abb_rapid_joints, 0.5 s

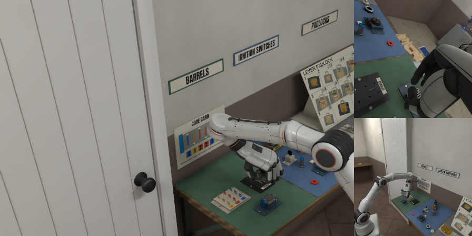R joints -22 35 68 -83 153 87, 570 108 74, -6 -6 -100, -67 -74 9, 0, tips 24 52 155, 26 81 157, 9 62 105, -14 57 94, -30 56 84. Torso joints 338. Base. Camera -526 939 1144, 79 -36 -49, -45 -89 -8
MoveAbsJ [-21.5,34.5,68.4,-83.1,152.7,87.5], vmax, fine, tool0;
g_MoveTo 0.0;
Set_thumb [24.4,52.4,154.6];
Set_index [25.9,81.4,157.2];
Set_middle [9.0,61.6,105.4];
Set_ring [-14.1,57.1,93.5];
Set_little [-30.0,55.7,84.4];
Set_torso [337.8];
Set_base [0.0,0.0,0.0];

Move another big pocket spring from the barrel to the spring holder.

MoveAbsJ [-20.2,31.8,71.8,-71.8,147.8,101.9], vmax, fine, tool0;
Set_thumb [24.4,53.4,154.6];
Set_index [25.8,80.9,157.1];
Set_middle [8.9,61.8,105.7];
Set_ring [-14.2,57.1,93.5];
Set_little [-29.6,55.8,84.5];
Set_base [0.1,-0.1,0.0];
